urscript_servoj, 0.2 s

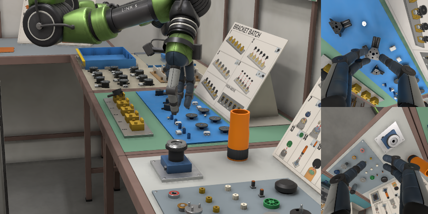R joints 29 -7 115 -42 -107 -99, 333 -441 993, 0 0 -100, 55 84 0, 38, tips 0 -28 145, 12 27 147, -12 27 147. L joints 5 2 87 31 -63 124, 527 209 880, 1 2 -100, 73 -68 -1, 20, tips 0 18 143, 12 -22 146, -12 -16 145. Torso joints 778. Base. Camera 13 -1514 1311, 24 93 -28, 97 -25 2
servoj([0.5061, -0.1135, 2.0123, -0.7329, -1.8656, -1.7300]) # right
rq_move(178) # right
set_thumb([0.000, -0.028, 0.145]) # right
set_index([0.012, 0.027, 0.147]) # right
set_middle([-0.012, 0.027, 0.147]) # right
servoj([0.0827, 0.0355, 1.5237, 0.5452, -1.1059, 2.1621]) # left
rq_move(214) # left
set_thumb([0.000, 0.018, 0.143]) # left
set_index([0.012, -0.022, 0.146]) # left
set_middle([-0.012, -0.016, 0.145]) # left
set_torso([0.778])
set_base([0.000, 0.000, 0.0000])

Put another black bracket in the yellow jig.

rq_move(177) # right
set_thumb([0.000, -0.028, 0.146]) # right
servoj([0.1345, -0.0213, 1.5814, 0.7230, -1.3898, 1.5549]) # left
rq_move(244) # left
set_thumb([0.000, 0.010, 0.140]) # left
set_index([0.012, -0.009, 0.142]) # left
set_middle([-0.012, -0.014, 0.145]) # left
set_base([0.000, 0.000, -0.0001])
